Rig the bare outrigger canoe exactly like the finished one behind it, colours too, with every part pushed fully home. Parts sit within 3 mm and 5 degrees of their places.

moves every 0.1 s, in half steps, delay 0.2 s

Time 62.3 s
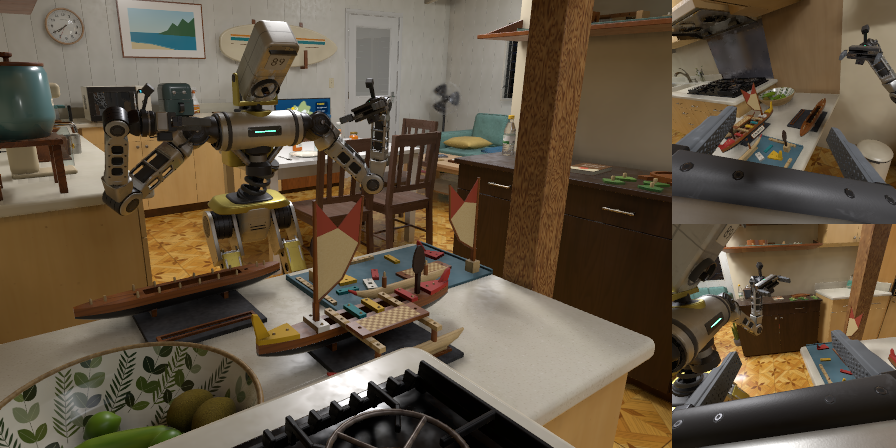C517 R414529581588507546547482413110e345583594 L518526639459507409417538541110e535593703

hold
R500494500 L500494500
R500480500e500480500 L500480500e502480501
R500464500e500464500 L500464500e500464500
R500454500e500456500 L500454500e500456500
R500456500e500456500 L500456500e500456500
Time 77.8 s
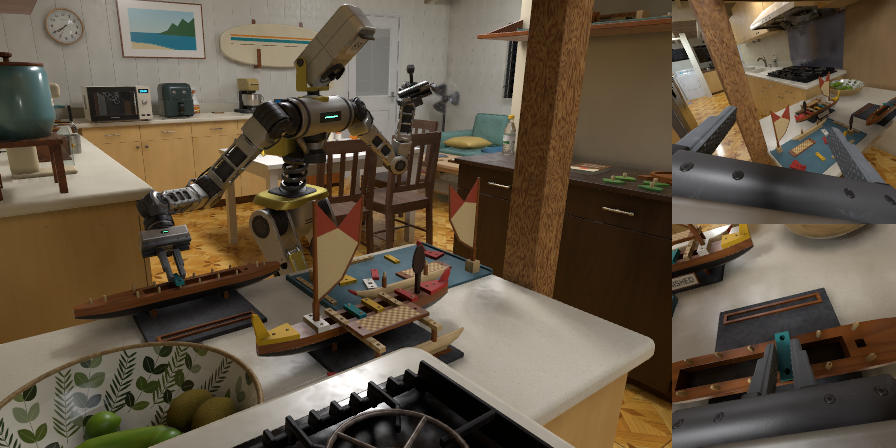C517 R411609507544561434417499444017e401583614 L571514674501506400408538501110e560581738

R500500500500500500500
R501484498
R500472500501500498500
R499480502
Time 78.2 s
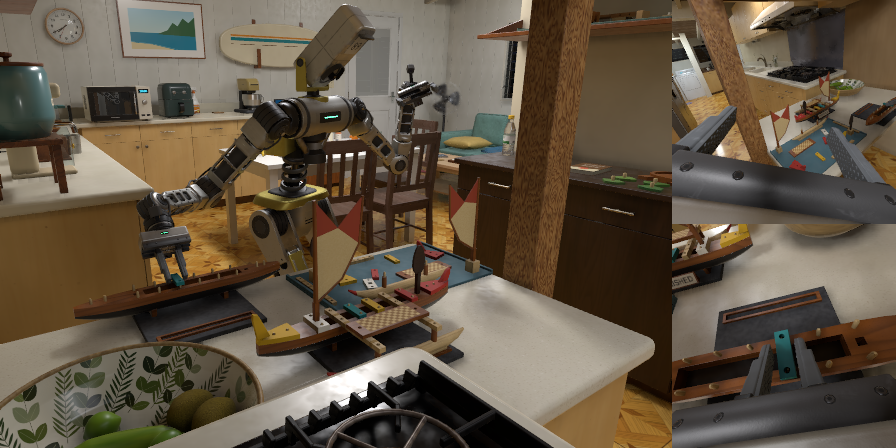C517 R411609507544561434417500445027e401583614 L571514673501507400408538501110e560581738

hold
hold
hold
R500502500500500500473
R500504500
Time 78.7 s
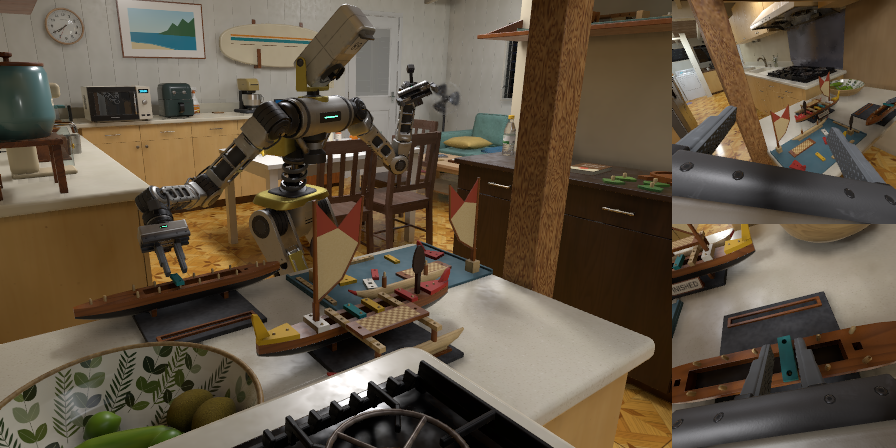C517 R411606507544561434417500444027e400582614 L571514674501507400408538501110e560581738

R500504500
R500508500
R499520502
R498532504502500501500
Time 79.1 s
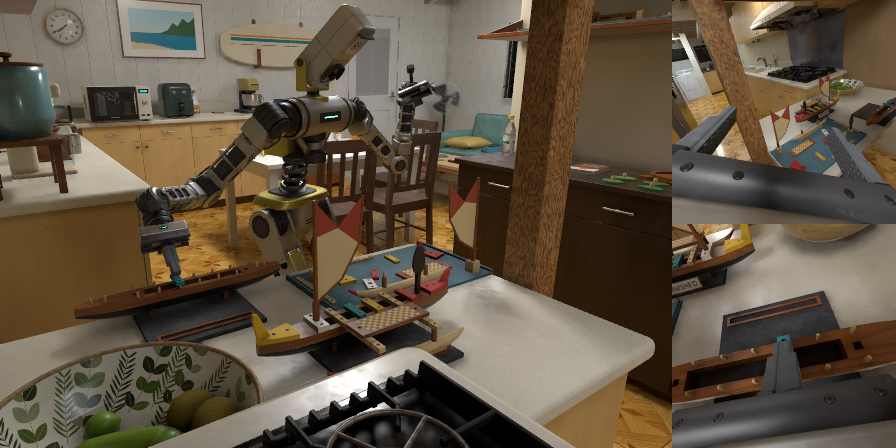C517 R411606507544561434417500444000e400582614 L571514674501507400408538501110e560581738

R497536505505500503500
R496538507507500504500e507508499
R496538507
R497532505
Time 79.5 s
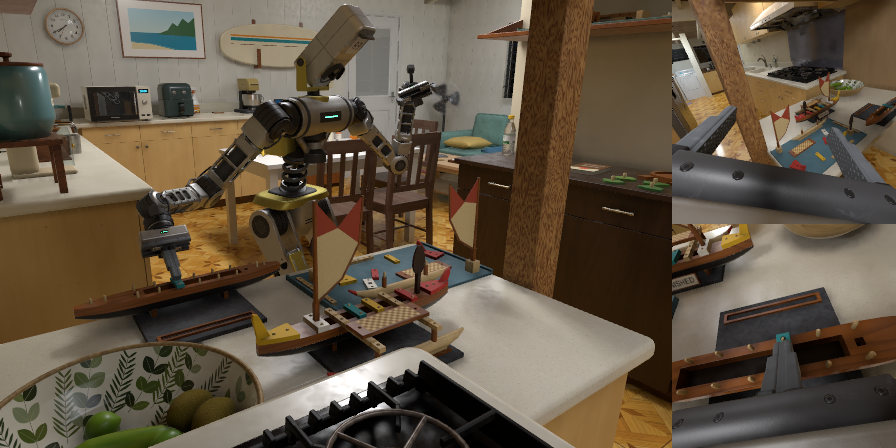C517 R411609508544561434417499444000e401583614 L572514674501506400408538501110e560581738

R500510500506500501500
R504488497503500499500
R503482495501500498500
hold
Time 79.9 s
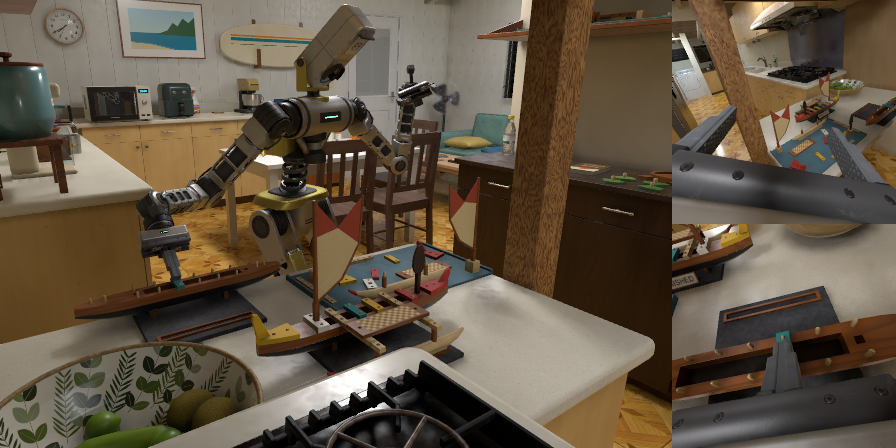C517 R410609508544561434417500445000e401583614 L571514674501506400408538501110e560581738

R500496500500500500500
hold
R500498500500500500526
R498488504
R496476507
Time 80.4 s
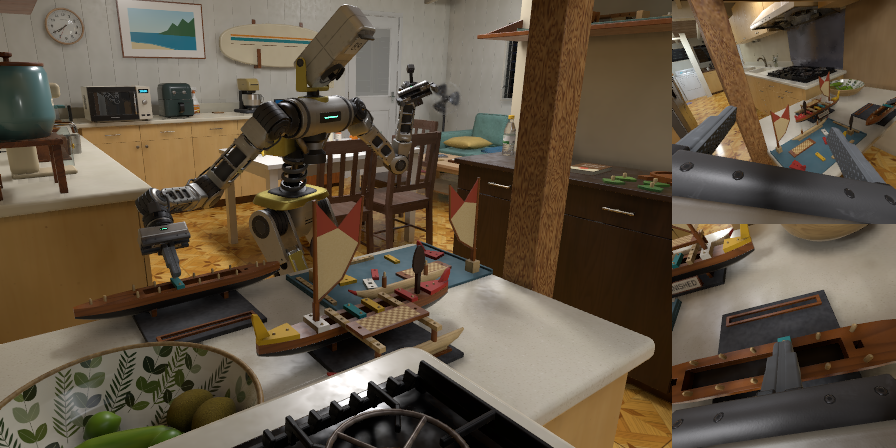C517 R411607507544561434417500445000e401583614 L571514674501507400408538501110e561581739

R492466510
R492462510
R496464507
R498468504
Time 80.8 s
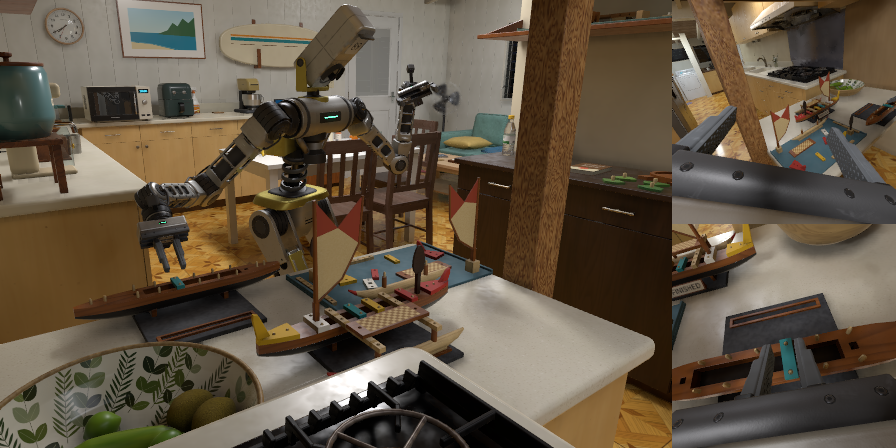C517 R410603509544561434417501445026e399581615 L571514674501507400408538501110e560581739

R499482502
hold
hold
hold
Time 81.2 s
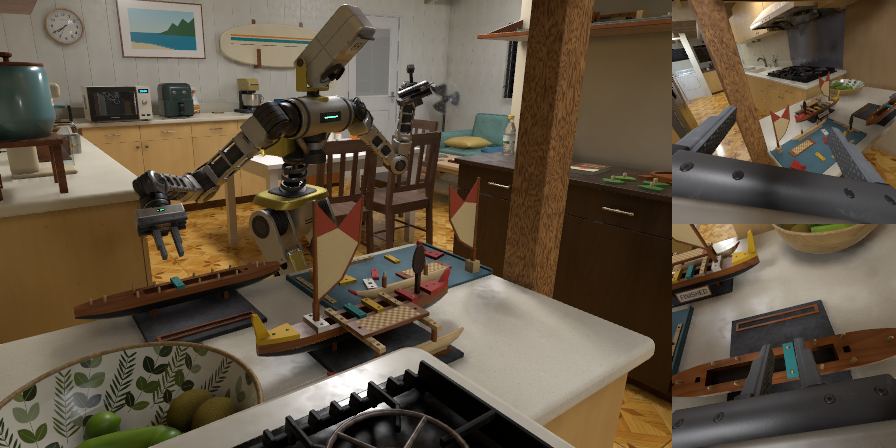C517 R409596510544561434417500445026e397579615 L571514674501507400408538501110e560581738

R502496496498500499500
R507488492494498499500
R513474484486496497500
R521460478480496496500e501500498
R529446472473496495500e495494497
R533430468466496491500e496494495
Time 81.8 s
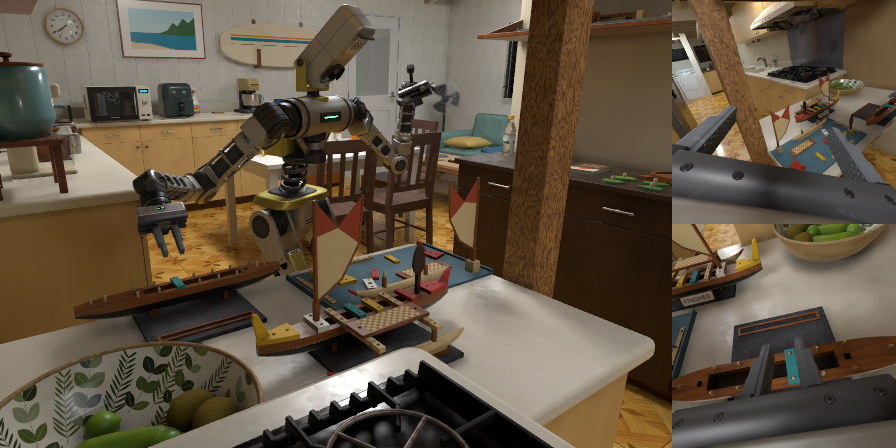C517 R411593508546557432418499443026e398580615 L571514674501507400408538501110e560581738

R534416466460496490500e497496494
R536404467457498488500e497494494
R537392470454500484500e496494491
R534380475451502482500e497494489
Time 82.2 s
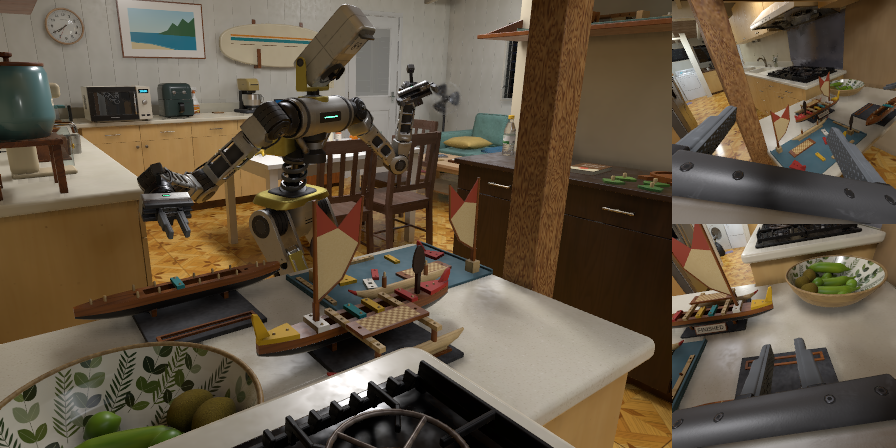C517 R417579501551536422419490442026e397578614 L571514674501507400408538501110e560581738

R527376480450506479500e497494489
R518374487452510476500e495494488
R509376491456514471500e496494486
R497384496462520470500e496494486
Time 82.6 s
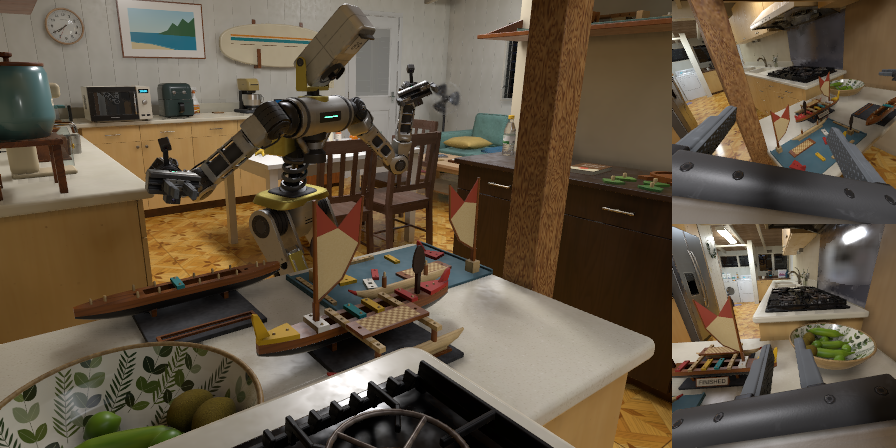C517 R424554496552500414416481449026e396576611 L571514674501507400408538501110e560581738

R487396499467524468500e498494487
R478414499474528468500
R470436497486530467500e497494485
R468456496496530466500e494490485
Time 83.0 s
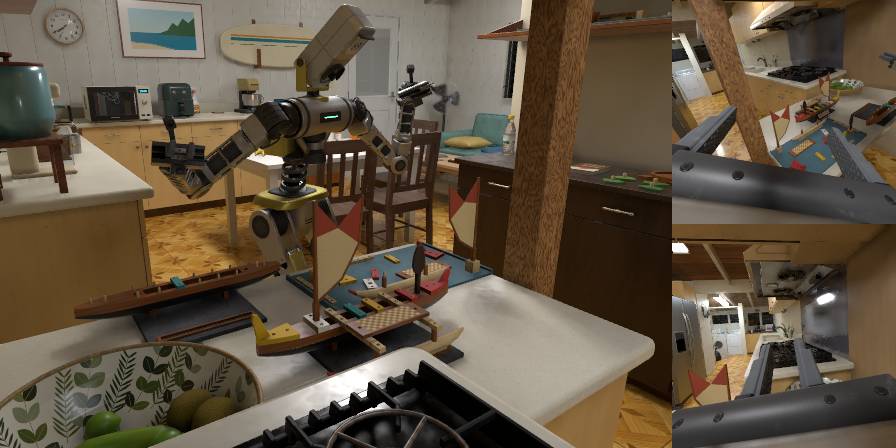C517 R424528495536465413407488467026e394574609 L571514674501507400408538501110e560581738

R469480494507530470500e494490485
R472504494517530473500e499492486
R479528493527528476500e497490485
R488546493534524480500e496490486
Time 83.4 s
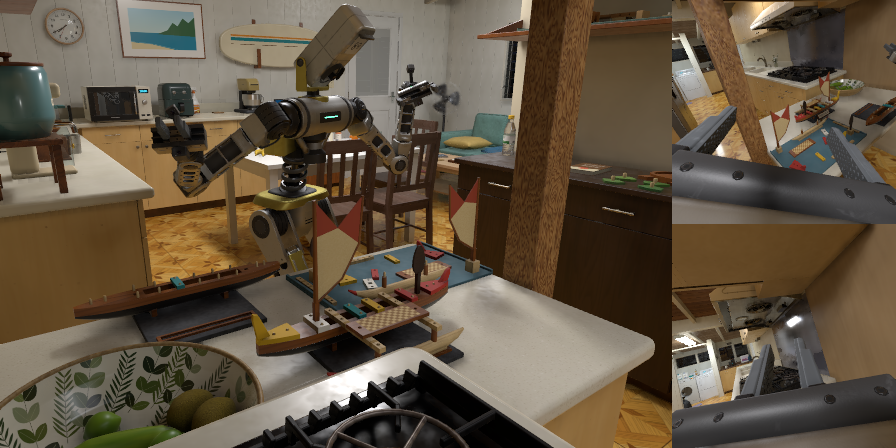C517 R418518494506456410401509489026e393572605 L571514674501507400408538501110e560581738

R496560498540520485500e496490486
R505570503544516490500e496490486
R513576509549512495500e496490486
R521576516548508499500e498490487
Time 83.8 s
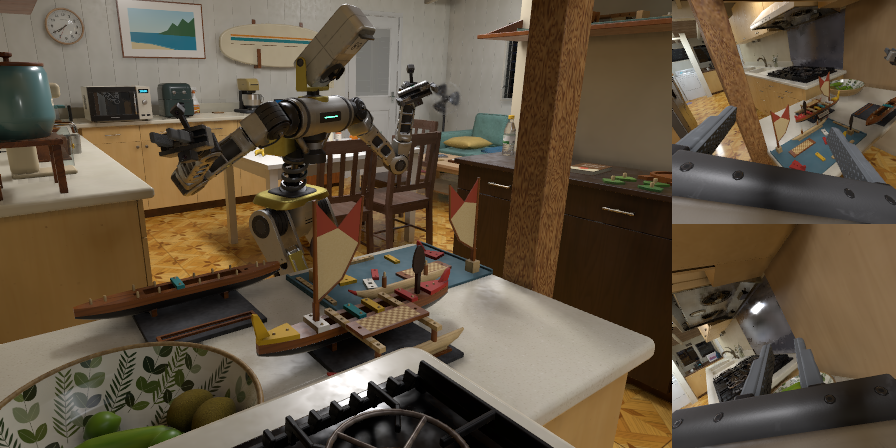C517 R415527493484480403403524511026e392570602 L571514674501507400408538501110e560581738

R524576522548502504500e497490489
R524572527547500505500e497492489
R524566531543498505500e499492490
R523556533537496507500e499494493
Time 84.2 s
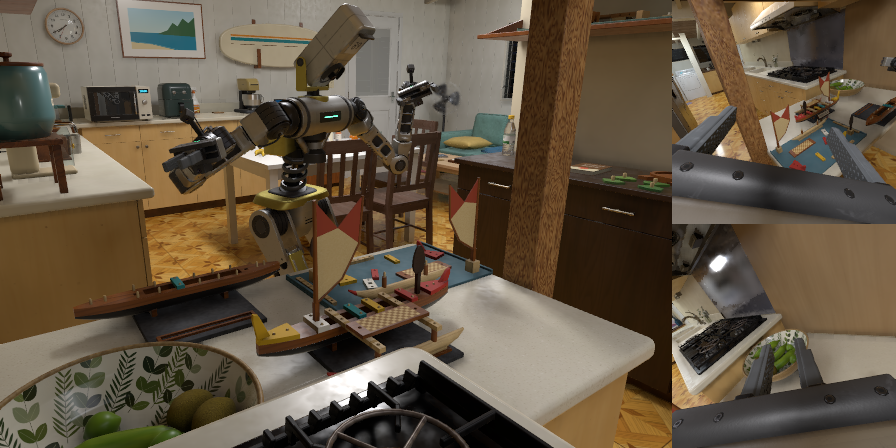C517 R419544496478515403405518524026e392568600 L571514674501507400408538501110e560581738

R519548531533496507500e499494493
R515538527528496506500e498494492
R512528520521496507500e498496495
R507518515513496505500e499498497
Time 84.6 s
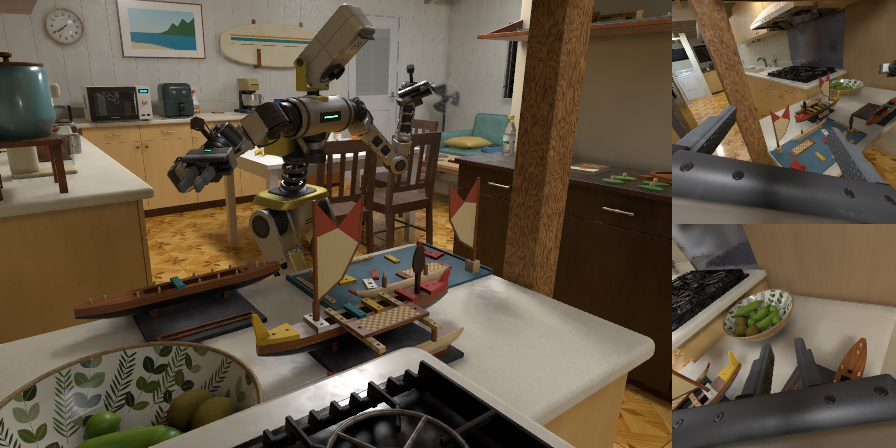C517 R424556503479541411403506525026e392567598 L571514674501507400408538501110e560581738

R504510509506498501500
R501504503503500499500
hold
hold
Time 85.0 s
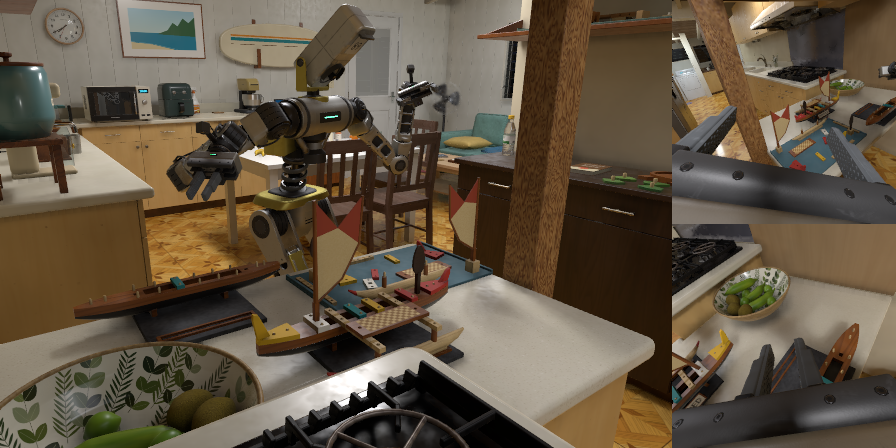C517 R426561507480550416403500523026e391567598 L571514674501507400408538501110e560581738

hold
R508498498500498500500
R532498492498492499500
R569498486499484497500
R607496483499474497500
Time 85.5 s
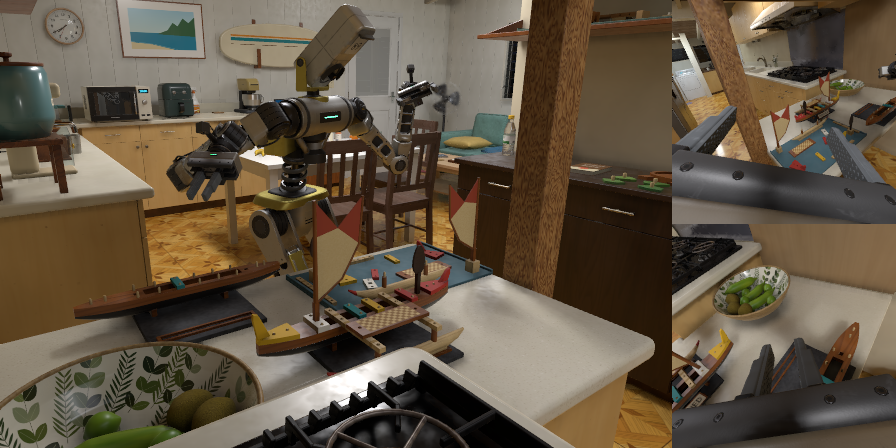C517 R427561506480550416403500523026e391566597 L571514674501507400408538501110e560581738

R634494484499466497500
R647496494498462499500e521460425
R647500506500462500500e522454426
R633502516502466501500e524454431
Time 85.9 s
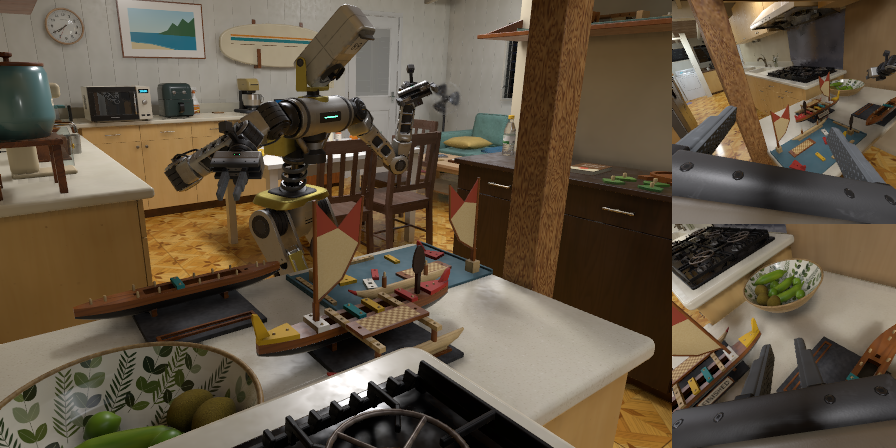C517 R448560503496549413400502505026e394563586 L571514674501507400408538501110e560581738

R607504517501472503500e524464445
R575506516501478503500e521470461
R543504512502486501500e511482481
hold
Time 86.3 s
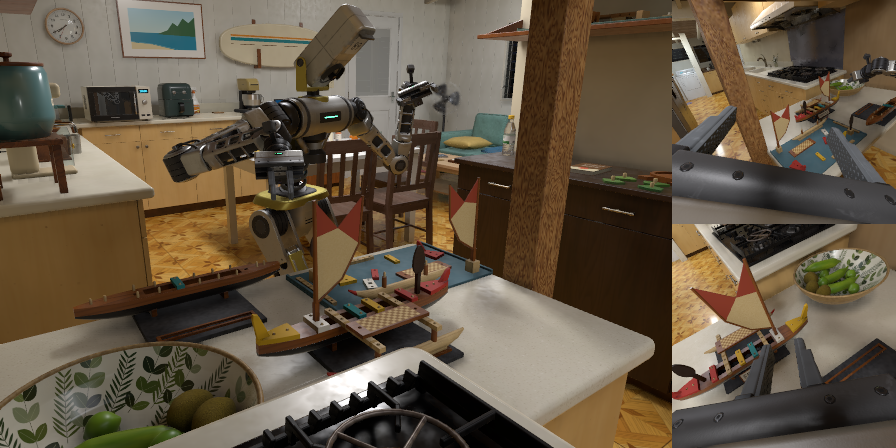C517 R476560505517550415402500481026e400553571 L571514674501507400408538501110e560581738

R504500502
hold
hold
hold
R506500501500498500500
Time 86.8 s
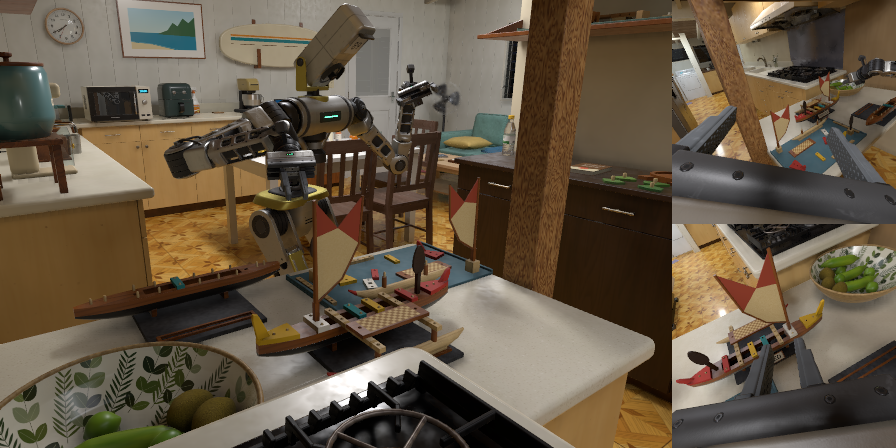C517 R482561507522550416403500475026e401551568 L571514674501507400408538501110e560581738

R526502507501494498500e511498488
R551502514499488497500e520494477
R570500522499482497500e529486468
R576498528501480498500e531478464
R572498530501480498500e533472465
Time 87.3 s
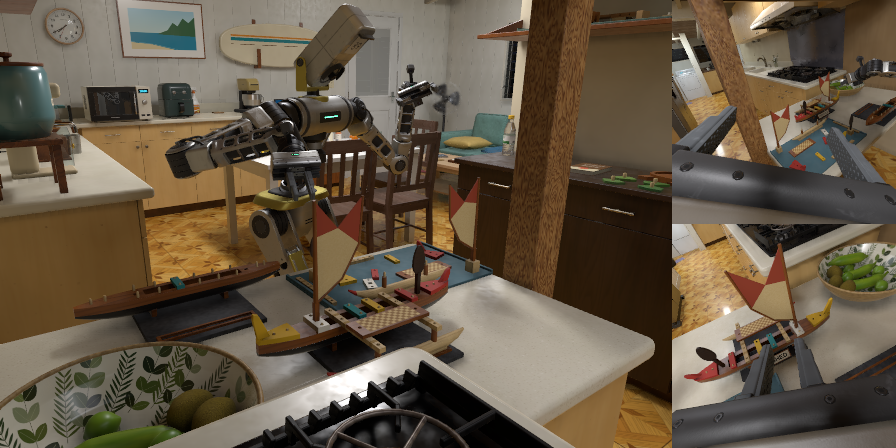C517 R487561509526550417404501470026e404550565 L571514674501507400408538501110e560581738

R563498527500482500500e531468469
R548500524499484502500e524470477
R534498517499488502500e516474484
R519500511499494502500e510484490
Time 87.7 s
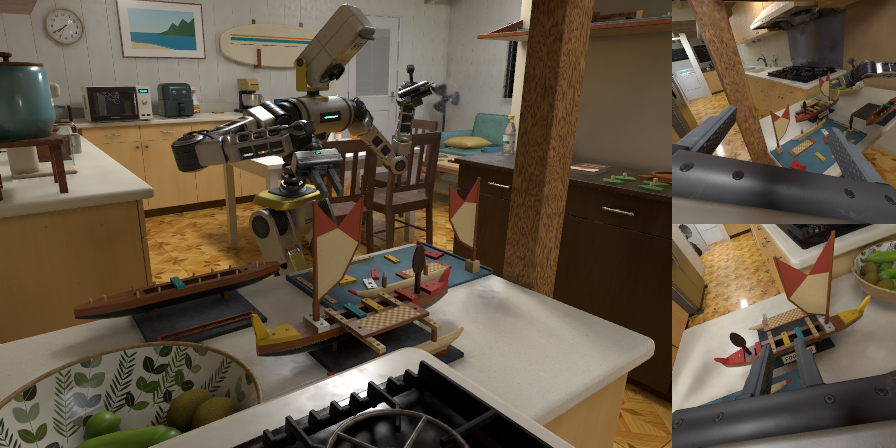C517 R502561515538550422410502457026e410544558 L571514674501507400408538501110e560581738

hold
R502500501
hold
hold
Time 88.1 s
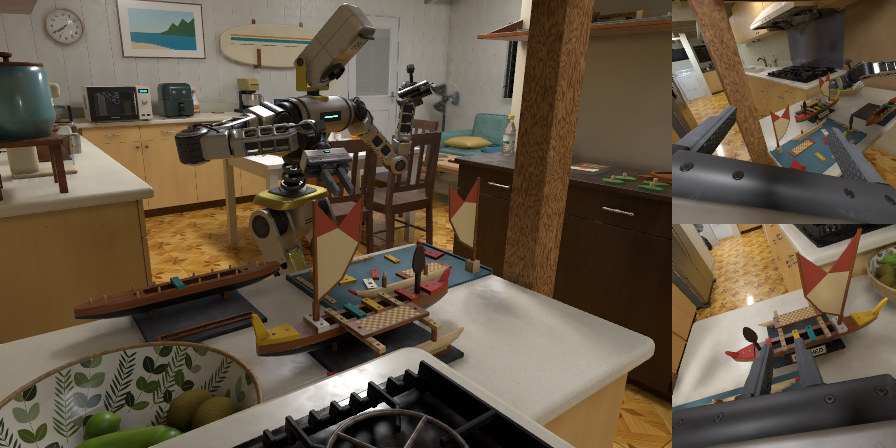C517 R507560517541550423412500453026e413540555 L571514674501507400408538501110e560581738

hold
R502500501
R504502502502498501500e503506499
R507502504e505514498
R510502508500496500500e507516499
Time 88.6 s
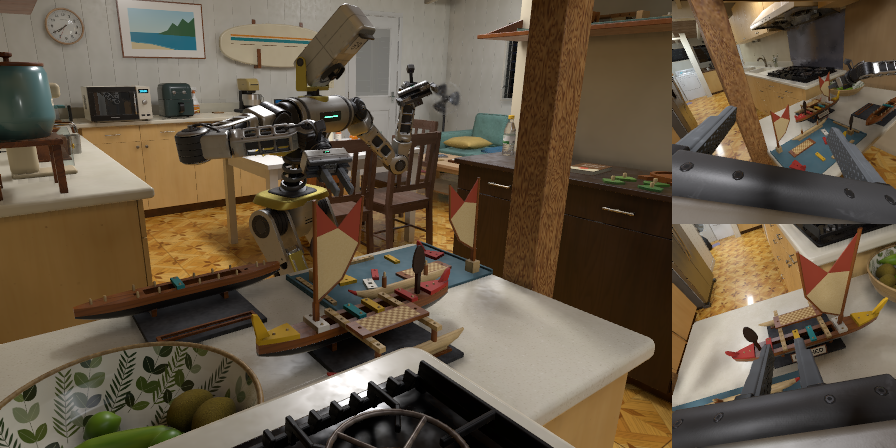C517 R507561517541550424412500453026e413539555 L571514674501507400408538501110e560581738

R515502510501496498500e506510497
R520502513501494498500e512514495
R523500512500494500500e515514493
R526500514500492500500e520514493
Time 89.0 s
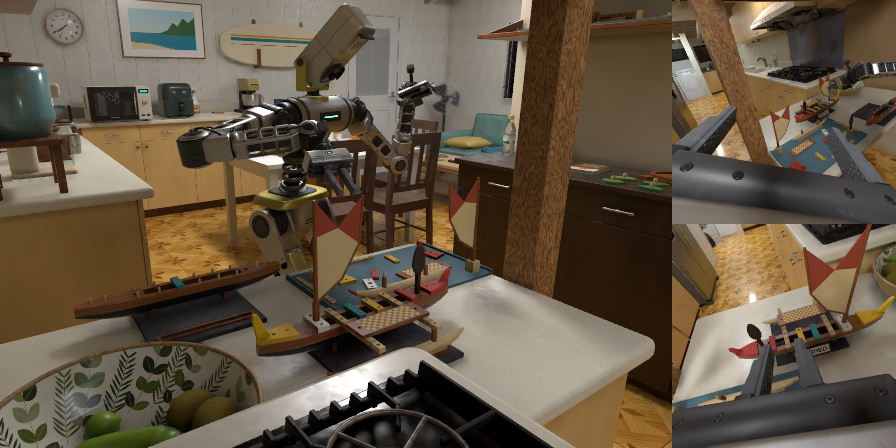C517 R510561519543550425413501450026e414542555 L571514674501507400408538501110e560581738

R525498516500492500500e520512493
R525498516500492500500e518508492
R524498515500492500500e515504493
R518498512500494500500e515500494
